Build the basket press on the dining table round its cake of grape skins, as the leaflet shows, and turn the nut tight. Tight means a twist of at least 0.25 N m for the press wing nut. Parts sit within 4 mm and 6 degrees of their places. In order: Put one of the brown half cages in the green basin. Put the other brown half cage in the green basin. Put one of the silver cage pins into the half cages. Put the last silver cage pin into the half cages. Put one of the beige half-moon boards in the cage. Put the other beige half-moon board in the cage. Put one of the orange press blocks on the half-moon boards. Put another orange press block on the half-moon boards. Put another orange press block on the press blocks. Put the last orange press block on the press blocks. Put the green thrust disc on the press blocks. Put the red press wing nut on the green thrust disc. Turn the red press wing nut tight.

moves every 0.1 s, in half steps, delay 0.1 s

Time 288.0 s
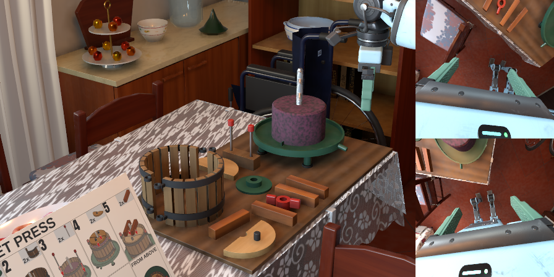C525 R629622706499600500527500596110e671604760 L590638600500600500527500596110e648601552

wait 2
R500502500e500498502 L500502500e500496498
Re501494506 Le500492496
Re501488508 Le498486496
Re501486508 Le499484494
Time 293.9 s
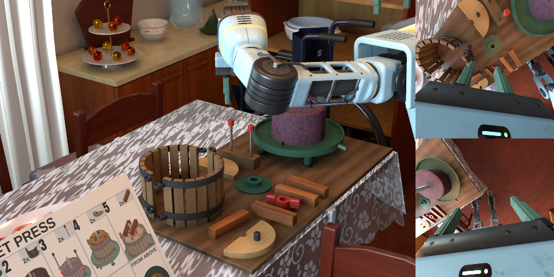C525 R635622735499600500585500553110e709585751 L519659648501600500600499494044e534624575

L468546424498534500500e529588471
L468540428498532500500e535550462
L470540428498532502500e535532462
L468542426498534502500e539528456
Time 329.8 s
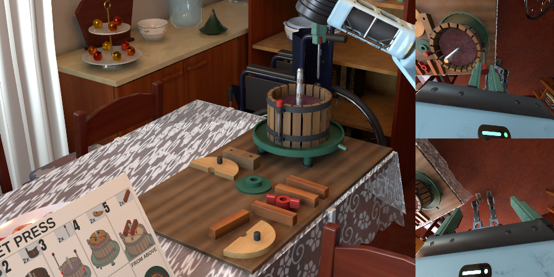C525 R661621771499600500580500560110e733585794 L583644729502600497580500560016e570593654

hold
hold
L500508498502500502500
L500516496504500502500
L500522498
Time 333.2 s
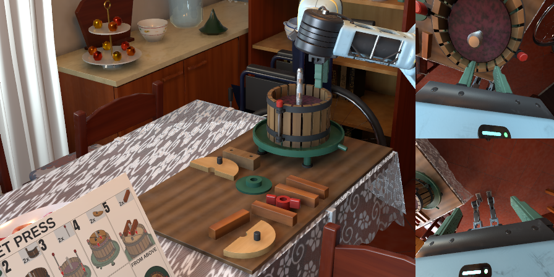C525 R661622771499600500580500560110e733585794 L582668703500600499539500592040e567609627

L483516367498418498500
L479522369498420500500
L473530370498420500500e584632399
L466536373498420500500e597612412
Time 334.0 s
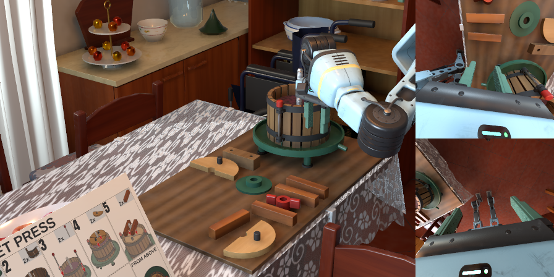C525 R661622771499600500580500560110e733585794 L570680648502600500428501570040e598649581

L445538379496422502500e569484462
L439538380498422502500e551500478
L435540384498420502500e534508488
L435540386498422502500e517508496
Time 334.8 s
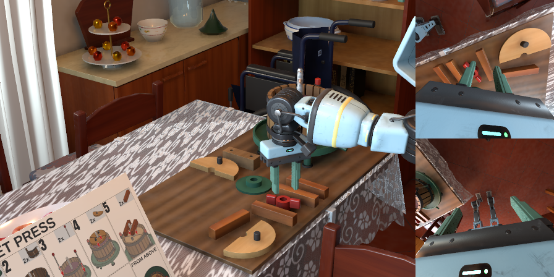C525 R661621771499600500580500560110e733585794 L544697599502600500408502461040e615648572

L435532414498440502500e455504521
L451526436496456502500e461510522
L466522460498472502500e474504515
L482520480498486502500e485502508
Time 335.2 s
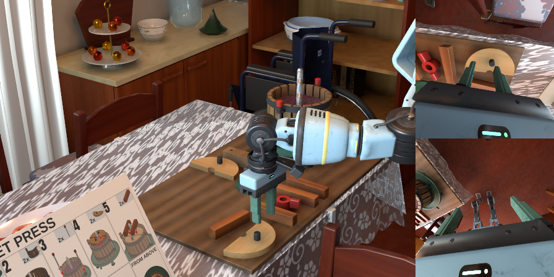C525 R661621771499600501580500560110e733585794 L530704582502600500434501425040e606649576

L493516493498494502500
L496510500
L498508500
hold
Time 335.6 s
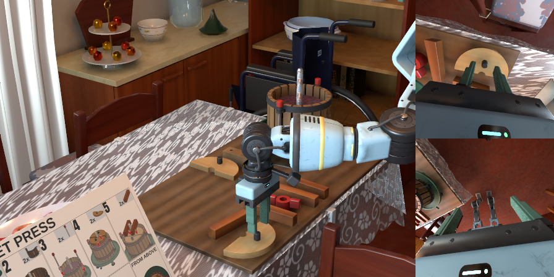C525 R661621771499600500580500560110e733585794 L528707579501600500440500420040e604650577

hold
L500498500
hold
L500508500
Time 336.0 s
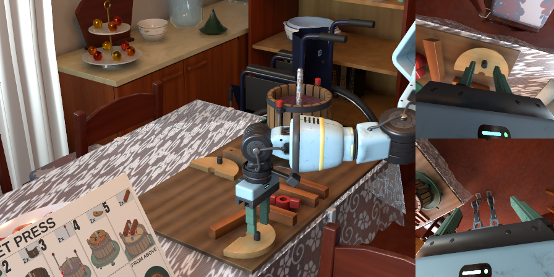C525 R661622771499600500580500560110e733585794 L528708579501600499439500420040e604650578

L498524502
L496534502500502500500
L498536502
L500526502
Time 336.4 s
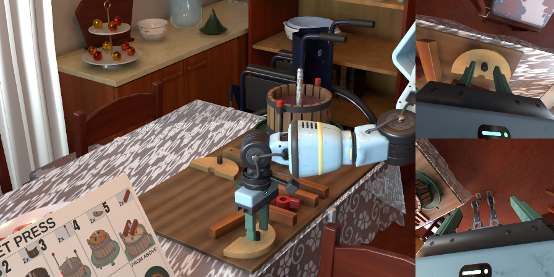C525 R661621771499600500580500560110e733585794 L527713579501600499439500421040e604651578

L500512500
hold
hold
L500500500500500500460
hold
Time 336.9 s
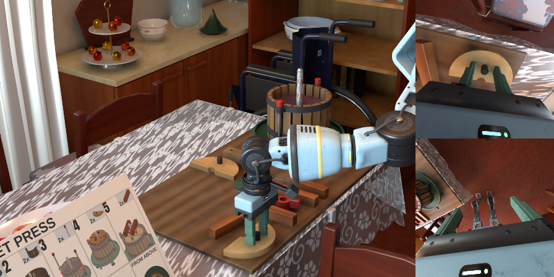C525 R661621771499600500580500560110e733585794 L527715580501600499439500421040e604652579

hold
hold
hold
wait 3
L500476504500502500500
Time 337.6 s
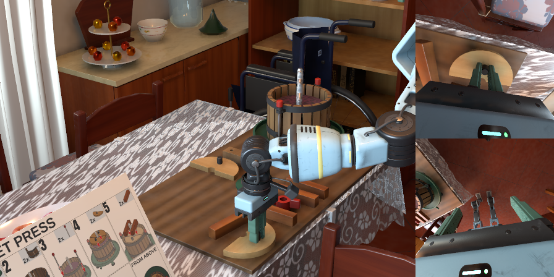C525 R661621771499600500580500560110e733585794 L527715580501600499439500421015e604652579

L495454511500506500500
L482448532500518500500
L471452557500534500500
L462456586500550500500e458472519
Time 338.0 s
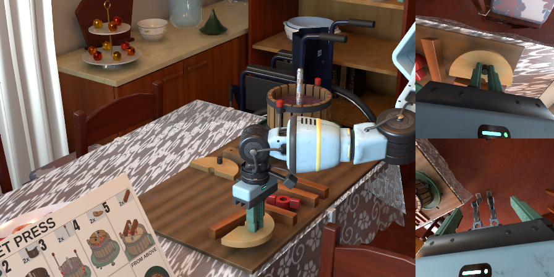C525 R661621771499600500580500560110e733585794 L526708583501600499434500425015e602650579

L456456606502562500500e446466528
L459458616502568500500e440464535
L462456620502572500500
L470456623500576500500
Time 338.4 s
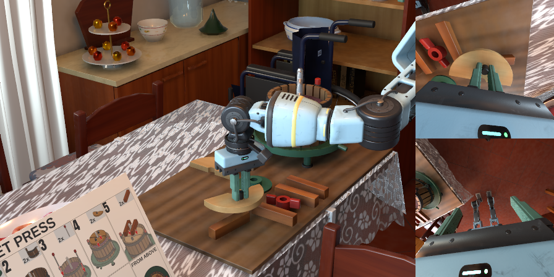C525 R661621771499600500580500560110e733585794 L518699604501600500408500460015e592643585

L476454626500578500500
L483454627502578500500
L489452628502578500500
L502454625502578500500
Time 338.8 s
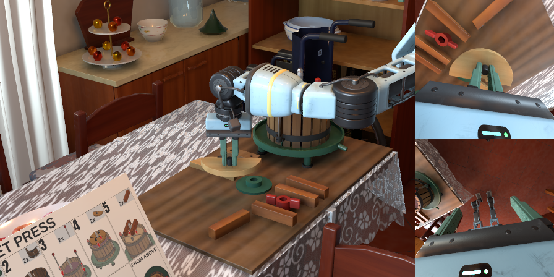C525 R661621771499600500580500560110e733585794 L513689631501600499401501517015e580635595

L514452626502582500500
L522452621502582498500
L528452622500580498500
L539454619500580500500
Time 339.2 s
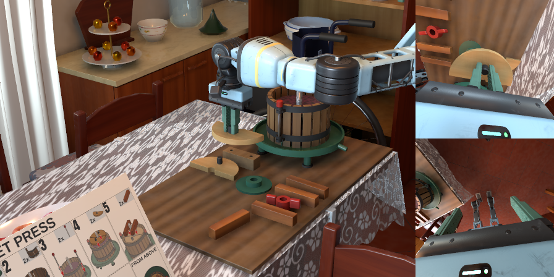C525 R661621771499600500580500560110e733585794 L515680658501600500429501570015e572626606

L549454618502580500500e478470552
L556454613502578500500
L560456610500576500500
L568456608502576500500
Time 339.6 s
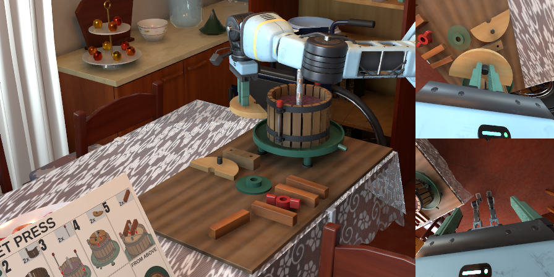C525 R661622771499600500580500560110e733585794 L526670683500600499481501598015e568618619

L577464605502574498500
L581478598500572498500
L579492588500564500500e491484559
L567500568500550500500e495490546
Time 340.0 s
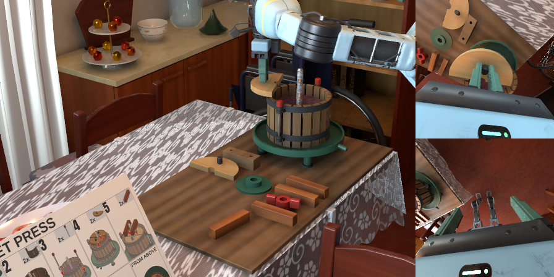C525 R661621771499600500580500560110e733585794 L542663706501600499536500593015e565610632

L547506548502534500500e496496534
L525512525502518498500e498500518
L511516509500508498500
L504514502
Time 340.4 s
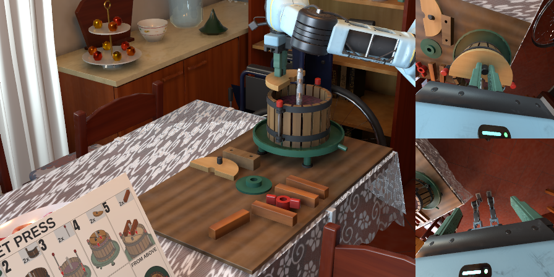C525 R661622771499600500580500560110e733585794 L553664717501600500560500580015e564609640

L500510500
hold
hold
hold
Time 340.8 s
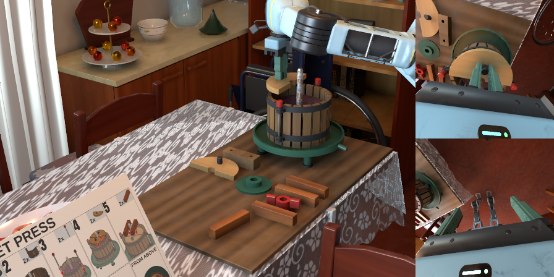C525 R661621771499600500580500560110e733585794 L554666717501600500561500579015e564609640

L513506491500502502500
L524514485
L522518484
L513518489
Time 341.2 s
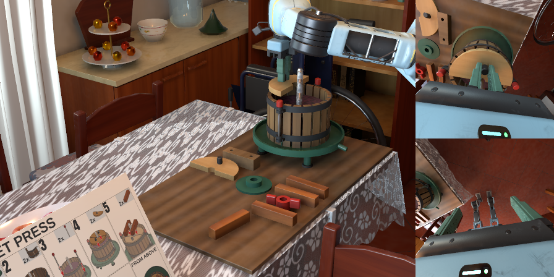C525 R661622771499600500580500560110e733585794 L556668715500600500562500579015e564610638

L507524495
L502530498
L500532500
L500532500
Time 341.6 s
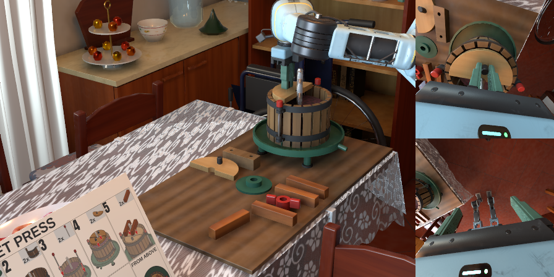C525 R661622771499600500580500560110e733585794 L558673714500600500562500579015e564612637

L500526500
L500518500
hold
hold
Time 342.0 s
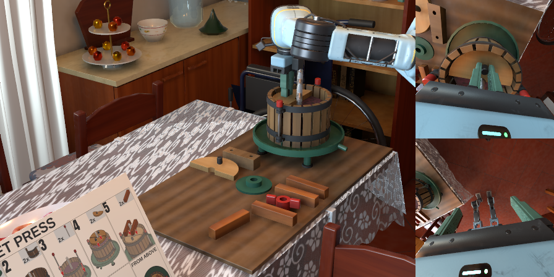C525 R661621771499600500580500560110e733585794 L558679714500600500562500579015e564613637

L500502500502500500517
hold
hold
hold
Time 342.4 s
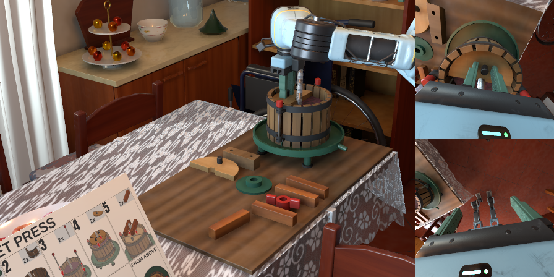C525 R661622771499600500580500560110e733585794 L558679714500600500562500579032e564613637

L500496500
L500478500
L498460498500502500500
L485460488500514500497
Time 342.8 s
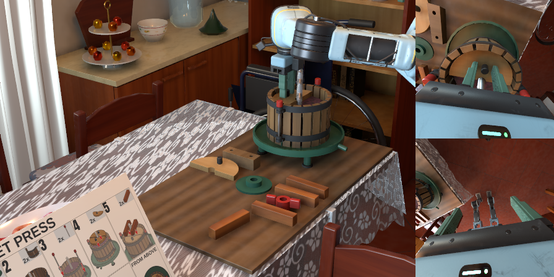C525 R661622771499600500580500560110e733585794 L558677714500600501562499579032e564613637

L468472478500528500500
L446488464498546500500e503512472
L429500452498562500500e501524470
L420510443500572500500
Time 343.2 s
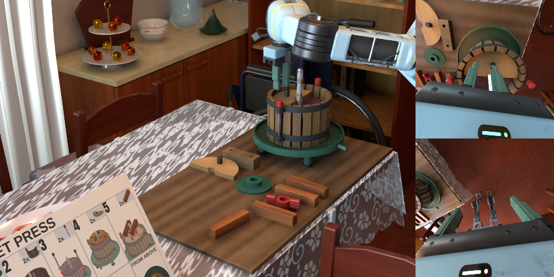C525 R661622771499600500580500560110e733586794 L552671709500600500577500564029e565613633

L414518440500576502500
L414546440500576502500
L418568444500576500500
L418586444500574500500
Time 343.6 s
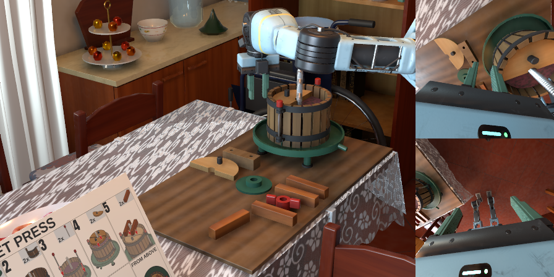C525 R661621771499600500580500560110e733585794 L534676697500600501599499516029e565617626

L420590447500572502500
L425590449500568502500
L431584454500562502500
L446568464500550502500
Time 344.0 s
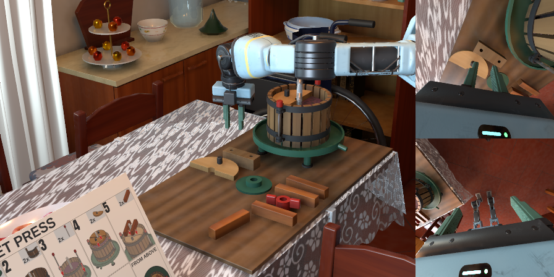C525 R661621771499600500580500560110e733585794 L516695686502600500593499463029e564623628

L461552473500536502500e495510524
L479534490502520502500e496500520
L490524497
L498516500
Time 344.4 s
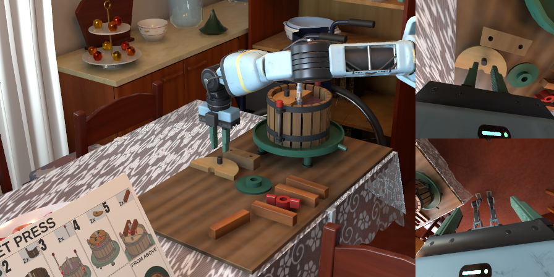C525 R661621771499600500580500560110e733585794 L507707680501600500580500439029e563626633

L500510500
L500506500
hold
hold
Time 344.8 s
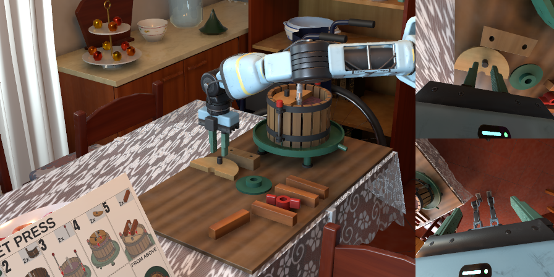C525 R661621771499600500580500560110e733586794 L507709680501600501579500439029e563626634

hold
L502514502498502500500
L502530500e496502520
L500538500e498504520
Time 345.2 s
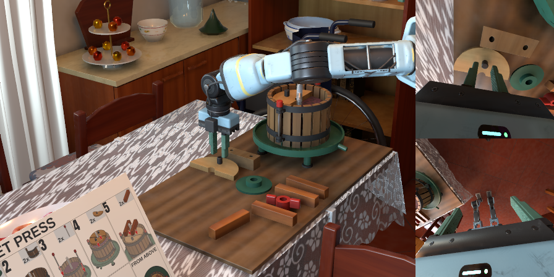C525 R661621771499600500580500560110e733585794 L507711680501600500579499438029e563627635

L500532500
L500522498
L500506500
hold
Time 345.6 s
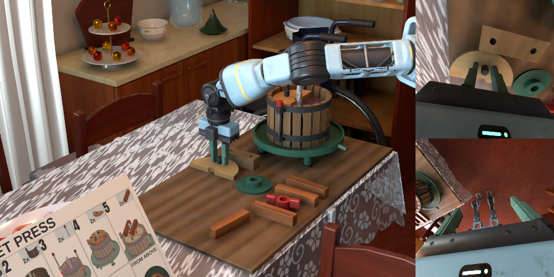C525 R661622771499600500580500560110e733585794 L507717680501600500579499438029e562628638

L500498500500500500471
L500500500
hold
hold
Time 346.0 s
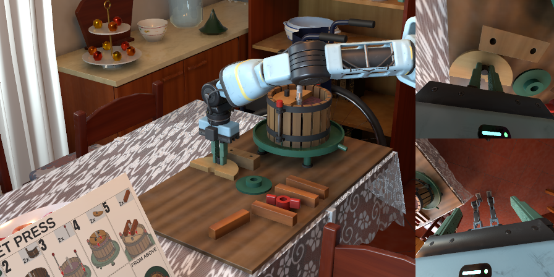C525 R661621771499600500580500560110e733585794 L507717680501600500579499438015e562628638

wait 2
L500476500
L502450500
L515418506500508500500
L531398510500520500500
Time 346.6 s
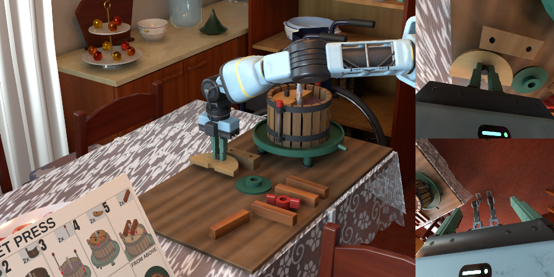C525 R661622771499600500580500560110e733585794 L507712680501600500579499438015e563626636

L551390514500532500500
L566392518500540498500
L574392521500546498500
L576394521500548498500
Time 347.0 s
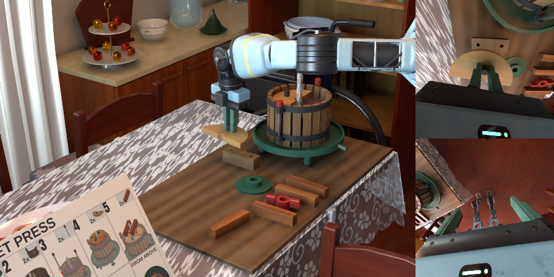C525 R661621771499600500580500560110e733585794 L517689682500600500564500423015e566618624

L578394521500550498500
L580396521500550498500
L590402524500556500500
L596412525500560500500e504486496
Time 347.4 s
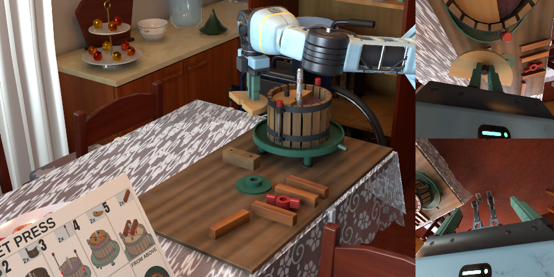C525 R661622771499600500580500560110e733585794 L534666687500600500532500405015e569614617

L600420527498564498500
L598434527498562498500
L596456527500560498500
L592482525500558498500
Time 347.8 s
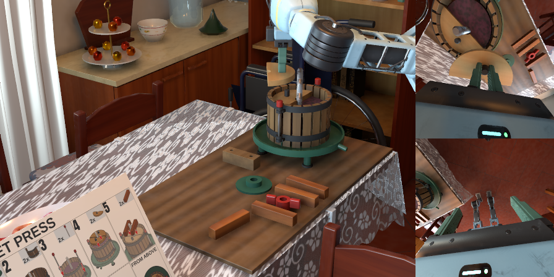C525 R661621771499600500580500560110e733585794 L554650692500600500488500401015e570610617

L588498524500556498500
L582510523500552498500
L560538517500538498500
L537566510500524500500
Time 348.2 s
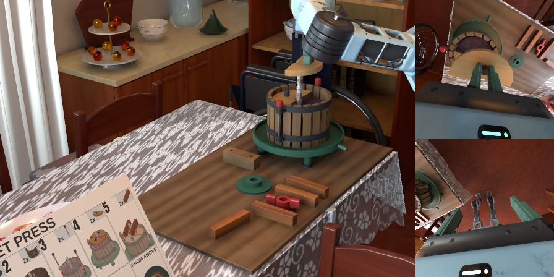C525 R661621771499600500580500560110e733585794 L573648696500600500450500414015e570606620

L521572506500514500500e492524501
L514564504502508498500
L506544501502504498500
L502528500500502500500
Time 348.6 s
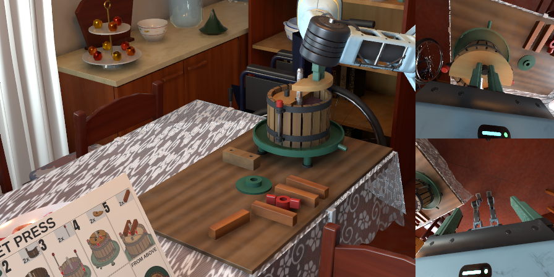C525 R661622771499600500580500560110e733585794 L579662698501600500439500421015e568610621

L502514500
L502508500
L500504500
hold
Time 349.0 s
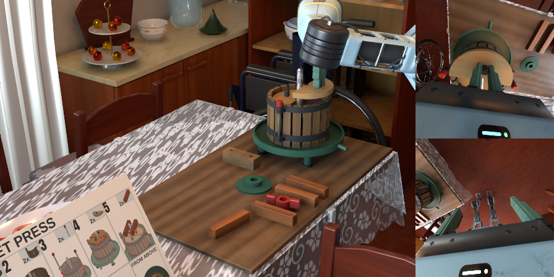C525 R661621771499600500580500560110e733585794 L579666698501600500438500421015e568611621

hold
hold
L489504509
L478510516500500502500
L478514514
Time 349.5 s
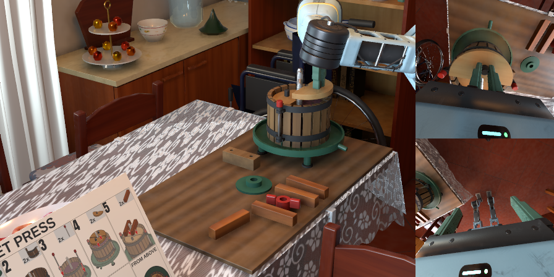C525 R661621771499600500580500560110e733585794 L578667698501600500438500421015e568611621

L487516511
L493522505
L498528502
L500534500
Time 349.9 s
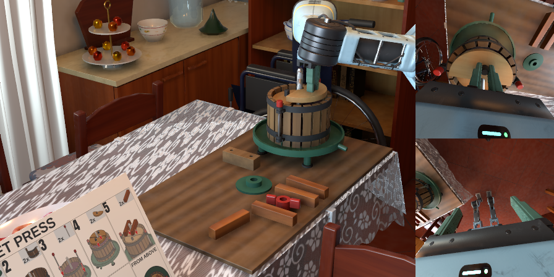C525 R661621771499600500580500560110e733585794 L575671701500600500438500421015e567611624

L500532500
L500526500
L500518500
hold
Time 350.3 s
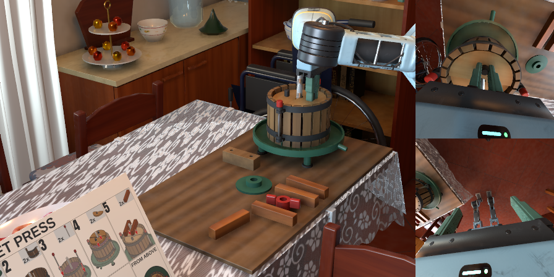C525 R661622771499600500580500560110e733585794 L575678701500600500438500421015e567612625

hold
L500500500
hold
L500500500500500500517
hold
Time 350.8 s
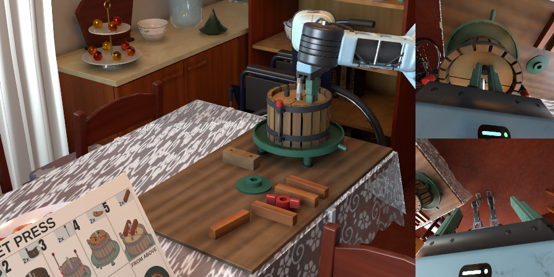C525 R661621771499600500580500560110e733585794 L575679701500600500438500421015e567612625

hold
hold
L500496500
L500478498
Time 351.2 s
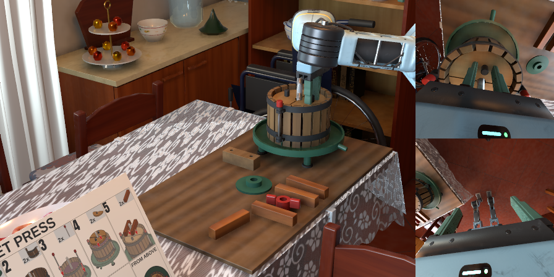C525 R661622771499600500580500560110e733585794 L575679701500600500438500421032e567612625

L497460494500498500514
L487458474500490500500
L473470453500480500500
L456488425500470500500
